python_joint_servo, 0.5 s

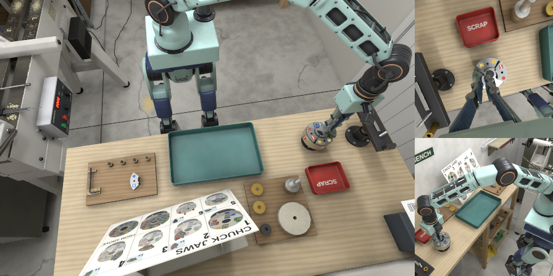R joints -54 56 -6 58 -1 67 51, 459 489 113, 7 -7 -100, 0 -100 7, 9. Torso joints 415. Base. Camera 742 29 809, -41 5 -91, 16 99 -2
arm.servo_j([-0.939, 0.983, -0.101, 1.004, -0.009, 1.166, 0.881])
arm.gripper.move(0.009)
torso.move(0.415)
base.move(0.000, 0.000, 0.000)

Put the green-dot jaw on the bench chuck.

arm.servo_j([-0.930, 0.990, -0.099, 1.010, -0.007, 1.151, 0.873])
arm.gripper.move(0.000)
